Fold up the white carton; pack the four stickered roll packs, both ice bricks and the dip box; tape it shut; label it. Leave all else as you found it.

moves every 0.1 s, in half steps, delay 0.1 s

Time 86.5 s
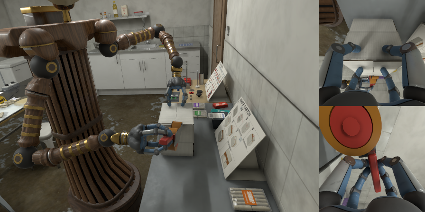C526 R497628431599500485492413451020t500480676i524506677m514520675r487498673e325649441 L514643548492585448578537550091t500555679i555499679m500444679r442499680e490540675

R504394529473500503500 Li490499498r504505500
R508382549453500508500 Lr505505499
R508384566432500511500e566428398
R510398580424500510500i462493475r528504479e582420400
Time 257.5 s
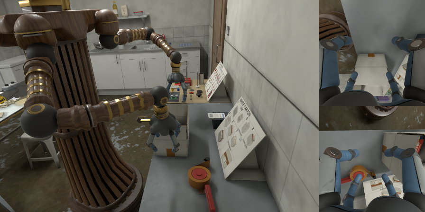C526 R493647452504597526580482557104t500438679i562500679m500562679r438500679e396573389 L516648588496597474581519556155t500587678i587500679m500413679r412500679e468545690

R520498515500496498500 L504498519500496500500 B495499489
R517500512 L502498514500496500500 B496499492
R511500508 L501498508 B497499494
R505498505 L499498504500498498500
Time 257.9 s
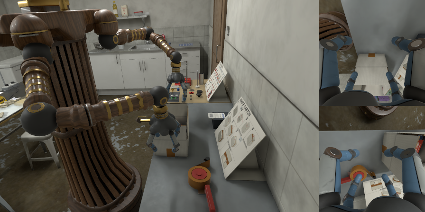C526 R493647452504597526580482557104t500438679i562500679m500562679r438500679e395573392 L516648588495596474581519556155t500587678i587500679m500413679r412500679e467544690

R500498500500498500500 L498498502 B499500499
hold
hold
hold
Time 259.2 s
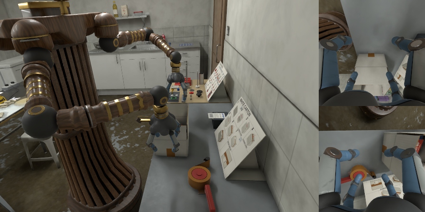C526 R493646452504597526580482557104t500438679i562500679m500562679r438500679e394576391 L516648588496597474581518556155t500587678i587500679m500413679r412500679e466546690

Re506520497 Le500516500
Re506520497 Le500518500
Re506520497 Le500518498
Re506522499 Le500520498
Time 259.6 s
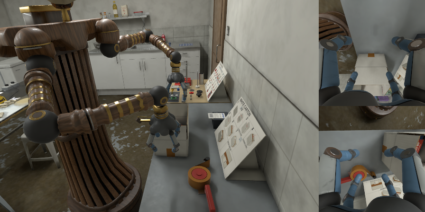C526 R493646452504597526580482557104t500438679i562500679m500562679r438500679e395580390 L516647588496597474581518556155t500587678i587500679m500413679r412500679e465549691

Re506520499 Le500518498
Re506518499 Le500516498
R496500499e506518499 Le500516498
Re506514499 Le502514498
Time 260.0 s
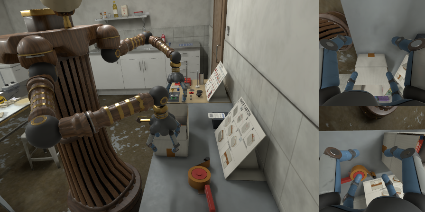C526 R493646452504597526580482557104t500438679i562500679m500562679r438500679e396584389 L516647588496597474581518556155t500587678i587500679m500413679r412500679e464552691

R498500500e506512501 L496500499e502512498
Re506510501 Le504510499
hold
hold
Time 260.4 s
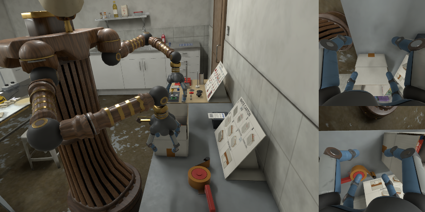C526 R493646452504597526580482557104t500438679i562500679m500562679r438500679e396586389 L516648588496597474581518556155t500587678i587500679m500413679r412500679e463555691

hold
hold
R503510527 L491510473
R507520553 L483518447
R510524562 L480522439500498500500
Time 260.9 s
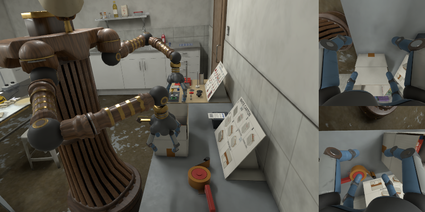C526 R493647454504597526580482557104t500438679i562500679m500562679r438500679e397587390 L515648585496597474581518556155t500587678i587500679m500413679r412500679e465556690

R510522560e536510521 L481520441e551512466
R507512553 L485510448e547504466
R503500541 L488500456
R500496532 L491496464
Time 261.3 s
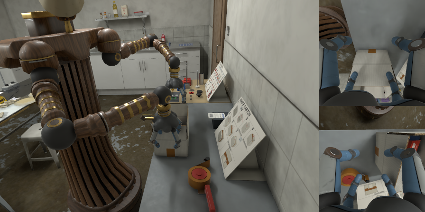C526 R496652467503597526580482557104t500438679i562500679m500562679r438500679e405589394 L512653573496597474580519557155t500587678i587500679m500413679r412500679e475558684

R500496528 L492496469
R502498531i501501500 L493498465
R504500535 L492502457
R505506539i502502500 L490510454
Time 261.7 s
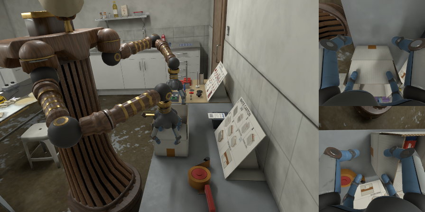C526 R497652474504597525580482557104t500438679i561499679m499561679r438500679e408590397 L511653565496597474580518557153t500587678i587500679m502415679r415502679e481559679

R505510541m502503500 L490516454m496496500r496496500e539512463
R503516539i504504500m503504500 L492522457m496495500r495495500
R501520536i505505500e520508517 L491528462m496495500
R502526533i506505501m504505501 L490534468m497495500r495496500
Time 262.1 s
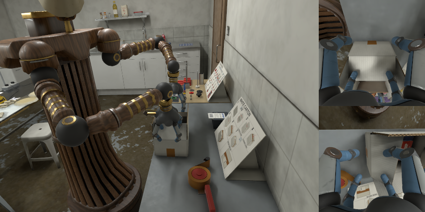C526 R498654482504597525580482557102t500438679i559498678m498559678r438500679e413592400 L509656556496597474580519557153t500587678i587500679m501415679r415501679e489561672

R500530528m503505501 L491538473
R501534524i505503501 L495542479
R502536518 L496544485m500499499r498499499
R500538514i503500500m501504500 L497546494m500500499
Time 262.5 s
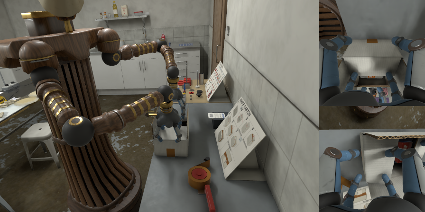C526 R499660488504597526580482557105t500438679i563502679m501562679r438500679e416595403 L508664550496596474580519557157t500587678i587500679m499410679r411498679e493568667

R497538510 L498542500m500501500
R497532506i498498500m500503501 L497534504m500502500r501501500
R498524502i497498500e503506504 L497524504m501503501e505510493
R496514499i497498500m499500501 L497514504r502502501
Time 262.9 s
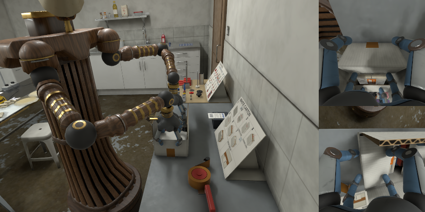C526 R499667491504596526580481557107t500438679i565502679m502565679r438500679e416599405 L508673550496596473580519557158t500587678i587500679m498410678r410498678e494575666

R496498497t500496500i501499500m499503500r496500500 L498498502t500504501i504500500m501500501r499501501
R496458497t500491500i508498500m499509500r491500500 L498456498506500497500t500509501i509500500m502493501r492501501
R497418496t500491500i510498500m499510499r491500500 L499416496512500498500t500514500i514500500m502486500r485502500
R497400496i510498500m499509499e513446494 L497400496512500498500t500512500i516500499m502480498r483501499e522418473
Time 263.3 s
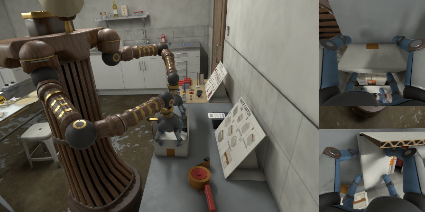C526 R499665491504596526580482557115t500434679i566501679m501569679r434500679e417597405 L508671550496597475580518557165t500592679i591500679m499407679r407499679e494572666

R496398497i504500500e515442494 L495398495512500498500t500510500i514500499m501480497r488500499e517416476
R496398497i500501500m500498500e511446495 L497396496512500498500t500506501r495500500e511420475
R492402499498498500500i498501500m500496500e508450497 L499400492512502500500t500506500m500500501e512426467
R465420505496500497500e495456489 L508412471512502500500m500505502e525436447
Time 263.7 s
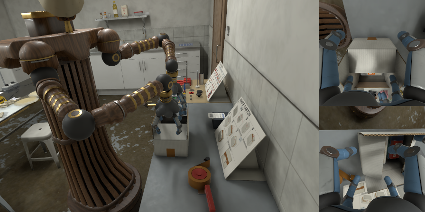C526 R499643490504597526580481557128t500428679i574499679m500576678r428500679e418585403 L508649550499599484580511559195t500607679i609500678m500384677r390500678e497554661

R436444514495500493500e481466479 L519430446512500500500t500501499m500506502e540452423
R413470517491500491500 L528456425510500499500e549468402
R403488520489502491500 L534478412510500499500
R400498523489502491500 L536488408508500499500
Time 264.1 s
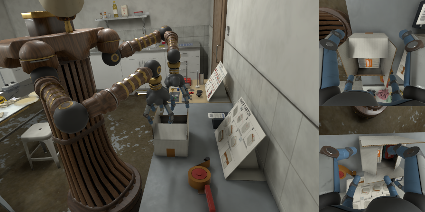C526 R487630492509597521579480558125t500428679i573500679m500573679r428500679e414577398 L513634540499600492580505559195t500609679i610500678m500390679r390500679e504542646

R400498525489500491500 L536494410508500497500e543502391
R398498527489500491500 L528518425506500497500e535514404
R403502532489502491500t500503500i497500500m500497500r503500500 L516548440e527528421
R427520549487502490500t500505500i492500500m500491500r505500500 L505576464500500498500
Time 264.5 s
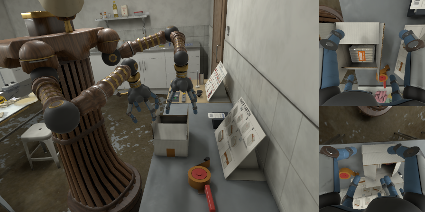C526 R465630497518598512578478558125t500428679i573500679m500573679r428500679e410573395 L521635521499600499580501560195t500609679i610500678m500390679r390500679e514542623

R455538567487500490500t500505500i495500500m500495500 L496590483500500498500
R488550577487500490500t500505500i495500500m500495500r505500500e591504572 L494584497e513550481
R512556580487502490500t500505500i495500500m500495500r505500500e594510585 L494570503e506540487
R520558579489502489500t500503500r505500500e590520595 L492560503e507538495
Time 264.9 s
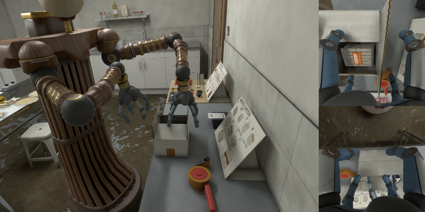C526 R455637510527596502577477559113t500434679i567500679m500567679r433500679e424572406 L521653515499600501580500560195t500609679i610500678m500390679r390500679e517552615

R519554573489500489500t500513498i481500497m500481497r519500497 L490554501i499500501e505538493
R510532544t500503500i496500500m500496500r504500500 L492534499e503520490
Rt500498500i503500500m500503500r497500500 Lm499500500e501508494
Rt500494501i508500501m500508502 L496502499
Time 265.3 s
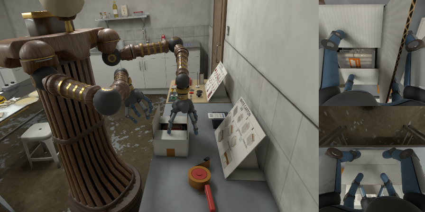C526 R460648525534594494576476560090t500444678i554500678m500554677r446500678e441576425 L520663515499600500580501559195t500609679i609500679m501391679r390500679e518559613

Rm500505501 Lm499499500
Li501499500
hold
R512500500 Lm499498499
